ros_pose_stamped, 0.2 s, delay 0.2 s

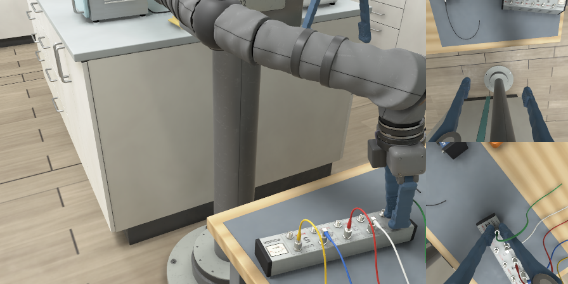R 730 -85 57, 8 15 -98, 87 -49 0, 10. L 416 2 262, 0 0 -100, -24 -97 0, 124. Camera 1103 -607 546, -77 37 -52, 43 90 -1
right_pose: {position: {x: 0.7301, y: -0.0855, z: 0.0566}, orientation: {x: -0.859, y: -0.505, z: -0.075, w: 0.045}}
right_gripper: {position: 0.0103}
left_pose: {position: {x: 0.4160, y: 0.0021, z: 0.2620}, orientation: {x: 0.993, y: -0.120, z: 0.000, w: 0.001}}
left_gripper: {position: 0.1240}

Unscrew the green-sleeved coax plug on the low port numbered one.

right_pose: {position: {x: 0.7297, y: -0.0863, z: 0.0566}, orientation: {x: -0.859, y: -0.505, z: -0.075, w: 0.044}}
right_gripper: {position: 0.0204}
